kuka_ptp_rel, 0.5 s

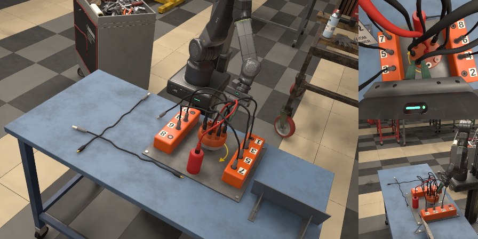R joints -56 28 112 -49 36 102, 423 290 173, 50 -6 -87, -10 -99 1, 14. Torso joints 500. Base. Camera 1569 529 1028, -73 -29 -62, -46 88 14

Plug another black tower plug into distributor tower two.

PTP_REL {A1 0.24, A2 0.61, A3 0.32, A4 -1.04, A5 -0.72, A6 1.05}
GRIP(0.0)
